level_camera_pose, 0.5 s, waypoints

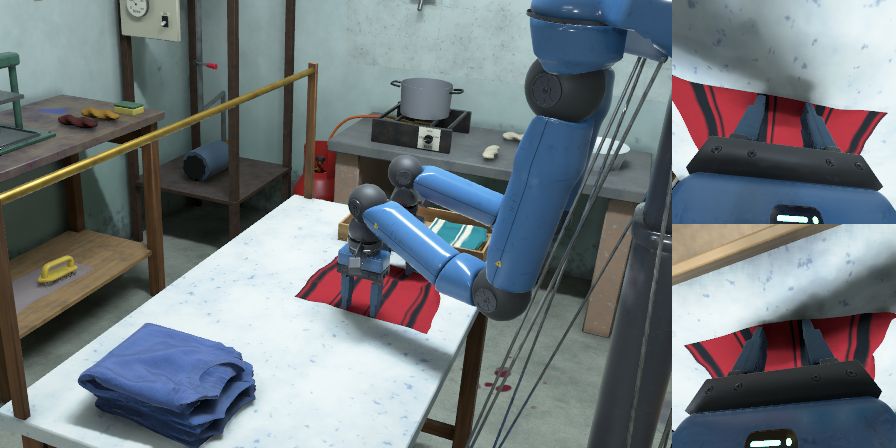R 175 746 1526, 0 100 0, 88 0 -47, 50. L 85 745 1333, 0 100 0, -91 0 42, 51. Base. Camera 759, 2 39 92, 100 -5 0
R544686632500600500588500453050 L521686583500600500409500542051 B500500500

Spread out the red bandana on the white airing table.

R539687633500600500589500454051 L516687584499600501409499541051
